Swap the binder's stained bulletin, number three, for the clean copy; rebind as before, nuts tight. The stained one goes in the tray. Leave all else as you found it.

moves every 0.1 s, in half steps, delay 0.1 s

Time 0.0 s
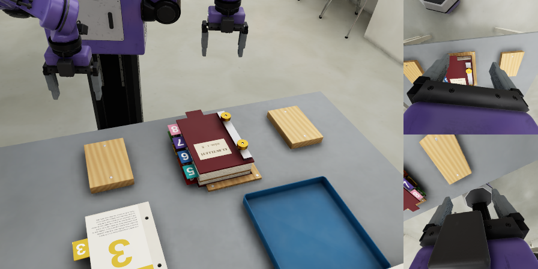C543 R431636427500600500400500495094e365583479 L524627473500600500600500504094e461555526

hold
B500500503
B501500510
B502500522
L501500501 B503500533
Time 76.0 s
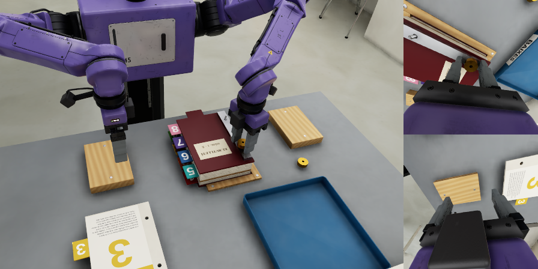C543 R459650398500600500532500405094e380589425 L538662415500600500551500414040e569584489

L501500501500598500500
L500500500500552500460
L500500500500484500500e500498500
L500500500500428500500
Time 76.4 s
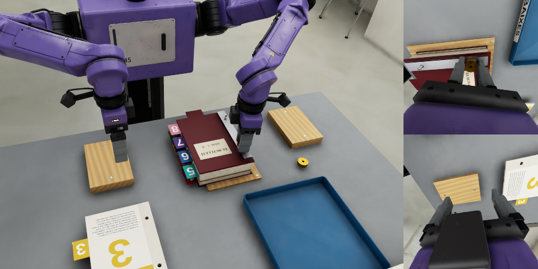C543 R459650398500600500532500405094e380589425 L539662415500600500504500400029e572589489

L500500500500388500500
L500498500501370499500e469460501
L500498500501362499500
L500498500501362499500
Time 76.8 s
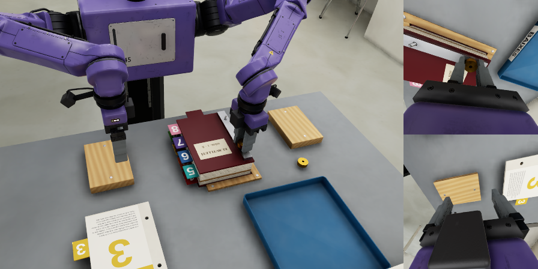C543 R459650399500600500532500405094e380589425 L539662415499600500556500417029e570585490

L500498500501360499500e458454498
L500498500501360499500
L500498500501360499500
L500498500501360499500e446456495
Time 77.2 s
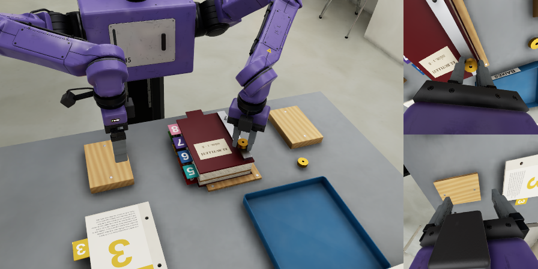C543 R459650399500600500532500405094e380589425 L538662415500600500597500477029e563578490

L500496500501360499500
L500496500501360499500
L500496500501360499500e438462493
L500496500501360499500
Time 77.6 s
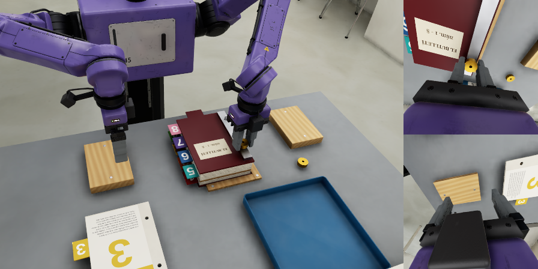C543 R459650398500600500532500405094e380589425 L538662415499600500587501549029e555571489

L501496499501360499500
L501496499501360499500
L501496499500360497500e429476490
L503494500500368497500
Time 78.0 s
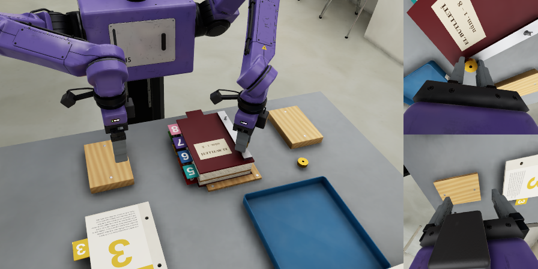C543 R459650399500600500532500405094e380589425 L538662415499600500530500595029e544566488

L503494500500402497500
L503494500501442499500
hold
hold
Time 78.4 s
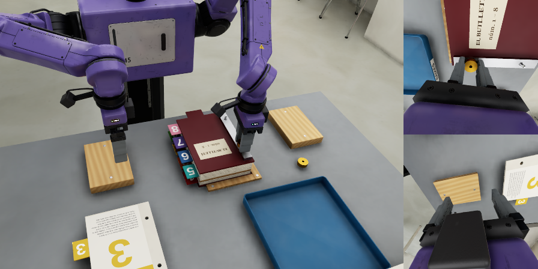C543 R459650398500600500532500405094e380589425 L538662415499600500480500598029e536564487

hold
hold
L500496500501544499511
L500496500500586500500
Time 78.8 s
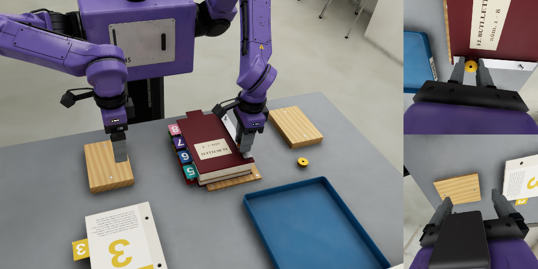C543 R459650398500600500532500405094e380589425 L538662415500600500478500598031e535564487

L499500501500620500500
L501502501500634500500e571524510
L501502501500638500500
L500502500500640500500
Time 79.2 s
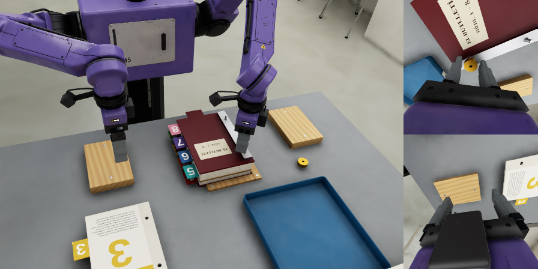C543 R459650399500600500532500405094e380589425 L538662415500600500537500593040e542565488

L500500500500640500500e572536509
L500500500500640500500
L500500500499640501500
L501500499499640501500
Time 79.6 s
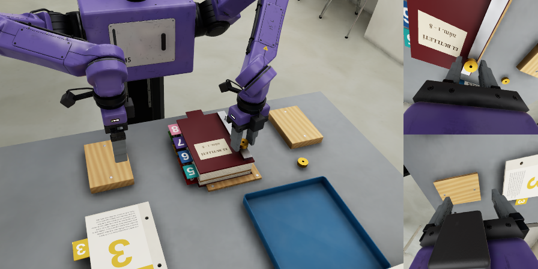C543 R459650398500600500532500405094e380589425 L538662415500600500590500543040e553570489

L500502500499640501500e557546505
L500502500500640500500
L500500500500640500500
L501500501500640500500e545548502
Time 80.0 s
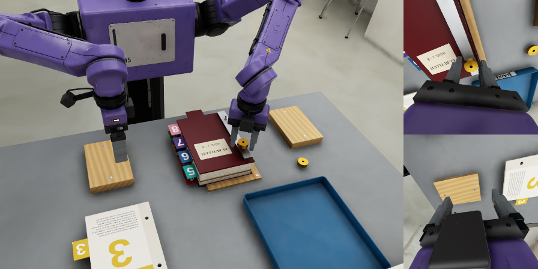C543 R459650399500600500532500405094e380589425 L538662415500600500595500469040e562577489

L501500501500640500500
L501500501499632501500
L501500499499598501500
L500500500500550500460
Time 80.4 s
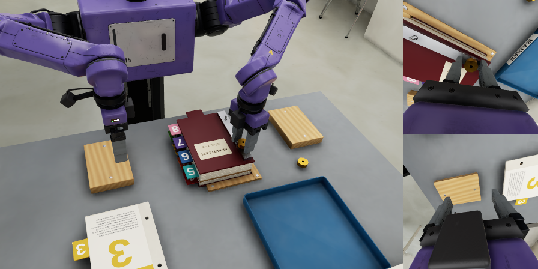C543 R459650399500600500532500405094e380589425 L539662415500600500551500414040e569584490

L500500500500484500500e499498499
L500500500500426500500
L500500500500388500500e475466500
L500498500501370499500
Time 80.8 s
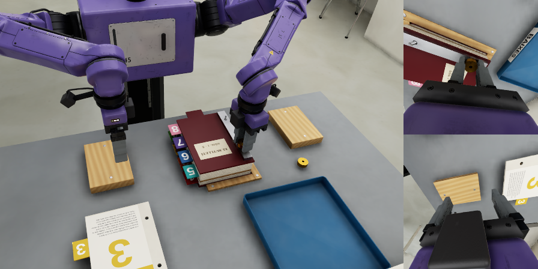C543 R459650399500600500532500405094e380589425 L539662415499600500557500417028e570585490

L500498500501362499500e459456499
L500498500501360499500
L500498500500360500500
L500498500499360499500e448456497
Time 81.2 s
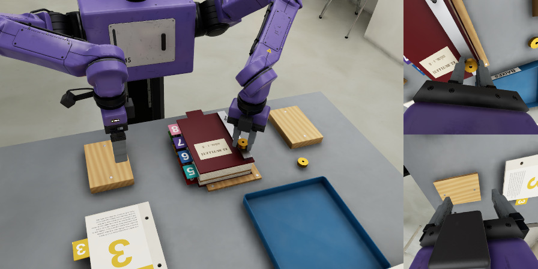C543 R459650398500600500532500405094e380589425 L538662415500600500597500476028e564578489

L500498500499360499500
L500498500501360499500
L500496500500360500500e438462493
L501496499500360500500
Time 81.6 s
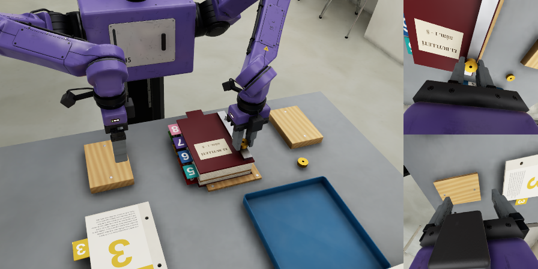C543 R459650398500600500532500405094e380589425 L538662415500600500588500548028e555571489

L501496499500360500500
L501498501500360500500e432472490
L501496499501360499500
L500498500501366499500
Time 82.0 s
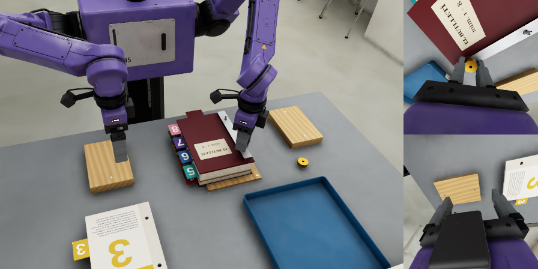C543 R459650399500600500532500405094e380589425 L538662415499600500531500595028e544566488

L501498499500400500500
L500498500
hold
hold
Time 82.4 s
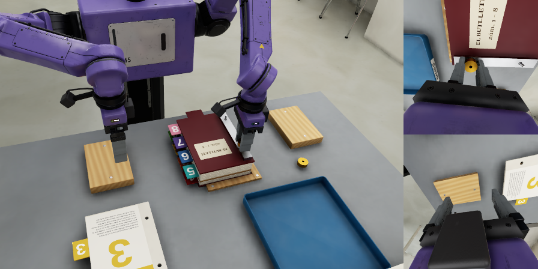C543 R459650398500600500532500405094e380589425 L538662415499600500481500598028e535564487

hold
hold
L500478500e503496508
L499460496501504499500e503494514
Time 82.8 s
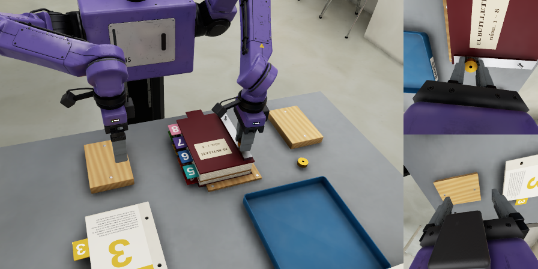C543 R459650398500600500532500405094e380589425 L539661415499600500479500598028e535563487

L491450478500516500500
L482460455500534500500
L473488427500554500500
L464518405500570500500
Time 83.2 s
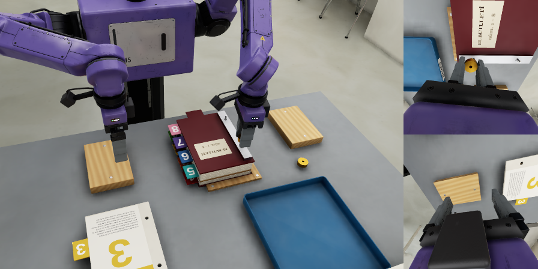C543 R459650399500600500532500405094e380589425 L537655411500600500489500599028e536563487

L460540392500580500500
L455552385497586500500
L455556382497588500500
L454558383497588500500
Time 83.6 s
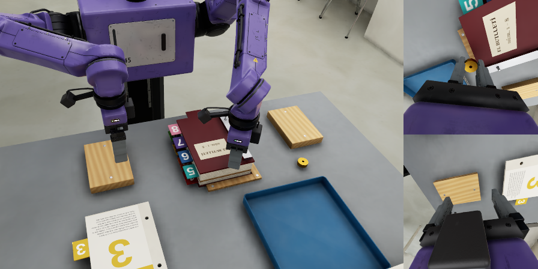C543 R459650398500600500532500405094e380589425 L531660395500600501530499595028e536574475

L458566393497582500500
L464572407499570501500
L475576434499550501500
L484574462497530500500
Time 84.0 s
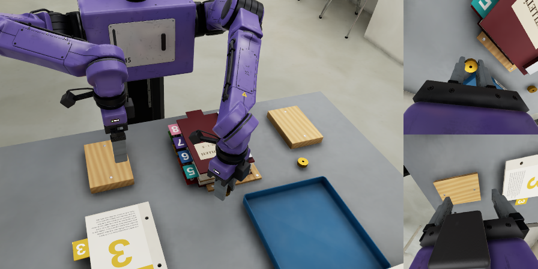C543 R459650398500600500532500405094e380589425 L524670379500600501567499575028e533592461

L493562482
L496544493499506499500
L499526499
L500512500500502500515
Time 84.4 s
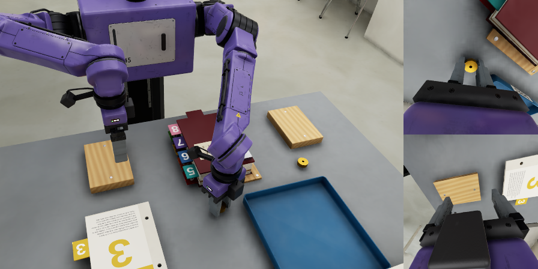C543 R459650399500600500532500405094e380589425 L523679375500600500573500568028e530602456

L500506500
hold
hold
hold
